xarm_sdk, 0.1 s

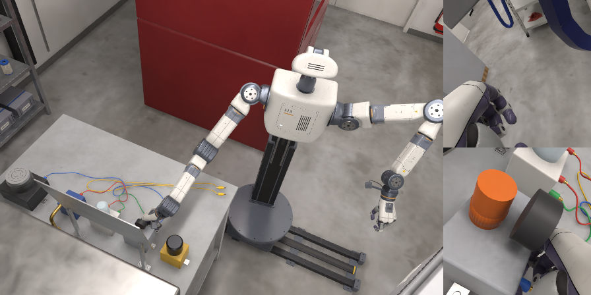R 628 -517 35, 18 14 -97, -16 -97 -17, 3, tips 18 34 106, 18 59 109, 7 45 63, -10 43 56, -22 42 51. L 417 434 232, 3 -9 -100, -96 -27 0, 14, tips 18 -27 107, 17 -68 108, 7 -44 75, -10 -40 66, -22 -39 60. Base. Camera 1370 -162 1681, -62 -8 -78, -24 97 9
right.set_servo_cartesian([627.9, -517.3, 35.3, -170.2, -8.9, -10.7])
right.set_gripper_position(27)
right.move_thumb(17.9, 34.0, 105.9)
right.move_index(18.1, 59.5, 108.6)
right.move_middle(6.5, 44.6, 62.7)
right.move_ring(-10.2, 43.0, 56.1)
right.move_little(-21.8, 41.9, 51.1)
left.set_servo_cartesian([417.0, 434.5, 231.8, -179.9, -5.2, -74.6])
left.set_gripper_position(124)
left.move_thumb(17.6, -26.7, 106.7)
left.move_index(17.1, -67.6, 108.1)
left.move_middle(6.6, -43.9, 74.5)
left.move_ring(-10.1, -40.0, 65.8)
left.move_little(-21.6, -38.8, 59.7)
base.move(0.0, 0.0, 0.0)

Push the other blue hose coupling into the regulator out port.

right.set_servo_cartesian([626.5, -517.0, 37.3, -170.1, -9.0, -10.7])
right.set_gripper_position(182)
right.move_thumb(16.9, 18.0, 105.9)
right.move_index(16.1, 76.5, 106.6)
right.move_middle(6.5, 43.6, 67.7)
right.move_ring(-10.2, 41.0, 59.1)
right.move_little(-20.8, 39.9, 53.1)
left.set_servo_cartesian([416.9, 434.5, 231.7, -179.9, -5.2, -74.6])
left.set_gripper_position(120)
left.move_thumb(17.7, -26.8, 106.7)
left.move_index(17.1, -68.3, 108.0)
left.move_middle(6.6, -44.0, 74.6)
left.move_ring(-10.1, -40.1, 65.1)
left.move_little(-21.1, -39.3, 59.3)
